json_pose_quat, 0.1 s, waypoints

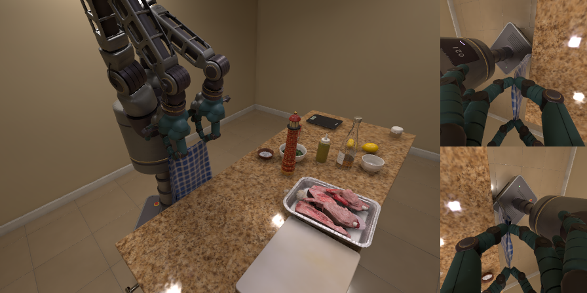R 214 -393 1185, -27 26 -93, -66 65 37, 0, tips 0 -29 231, 37 124 232, 0 -3 231, -37 125 232. L 349 -271 1185, -25 25 -94, 66 -66 -35, 0, tips 0 17 232, 37 -125 232, 0 -10 235, -37 -124 232. Camera 466 -1155 1679, -4 84 -53, 100 1 -6
{"right": {"position": [0.214, -0.393, 1.185], "rotation": [0.073, 0.378, -0.906, -0.176], "gripper": 0.000, "thumb": [0.000, -0.029, 0.231], "index": [0.037, 0.124, 0.232], "middle": [0.000, -0.003, 0.231], "ring": [-0.037, 0.125, 0.232]}, "left": {"position": [0.349, -0.271, 1.185], "rotation": [0.166, -0.908, -0.378, 0.067], "gripper": 0.000, "thumb": [0.000, 0.017, 0.232], "index": [0.037, -0.125, 0.232], "middle": [0.000, -0.010, 0.235], "ring": [-0.037, -0.124, 0.232]}}

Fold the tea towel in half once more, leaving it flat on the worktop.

{"right": {"position": [0.264, -0.443, 1.145], "rotation": [0.043, 0.382, -0.917, -0.105], "thumb": [0.000, -0.016, 0.226], "middle": [0.000, -0.019, 0.222], "ring": [-0.037, 0.124, 0.232]}, "left": {"position": [0.399, -0.331, 1.145], "rotation": [0.099, -0.918, -0.381, 0.042], "gripper": 0.001, "thumb": [0.000, -0.001, 0.224], "index": [0.037, -0.124, 0.232], "middle": [0.000, 0.018, 0.221], "ring": [-0.037, -0.125, 0.232]}}
